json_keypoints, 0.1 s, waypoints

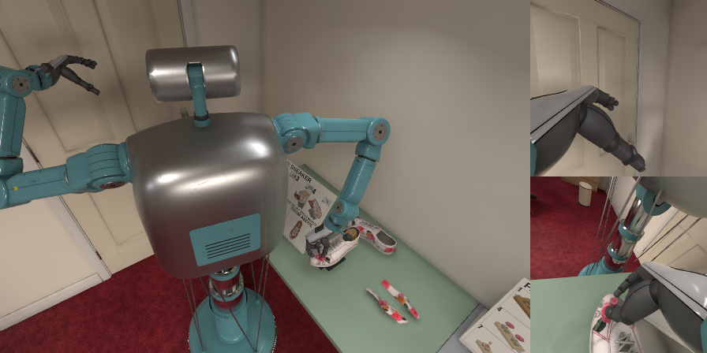R -108 -343 121, -27 -6 -96, 47 86 -19, 12, tips 15 28 124, 15 66 125, 7 44 71. L 397 275 689, 28 -76 -59, -91 -2 -41, 96, tips 15 12 123, 21 -106 124, 4 -106 125. Base. Camera -606 71 1038, 71 -27 -65, -34 -94 2
{"right": {"points": [-74.7, -335.4, 236.5, -115.3, -356.9, 124.5, -99.9, -329.2, 118.2], "thumb": [15.3, 27.7, 124.5], "index": [15.5, 66.4, 125.4], "middle": [6.6, 43.7, 71.4]}, "left": {"points": [362.7, 365.6, 759.5, 343.9, 273.4, 665.1, 449.6, 276.0, 712.9], "thumb": [15.1, 11.9, 123.1], "index": [21.2, -105.6, 124.3], "middle": [4.1, -106.1, 125.3]}, "base": [0.0, 0.0, 0.000]}

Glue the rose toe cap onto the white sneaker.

{"right": {"points": [-74.3, -334.9, 239.3, -115.3, -356.6, 127.4, -99.9, -328.6, 121.1], "thumb": [15.4, 27.4, 125.0], "index": [15.5, 65.9, 125.4], "middle": [6.6, 43.8, 72.3]}, "left": {"points": [362.3, 366.3, 758.8, 343.7, 273.8, 664.7, 449.4, 276.8, 712.4]}, "base": [-0.3, -0.2, 0.000]}
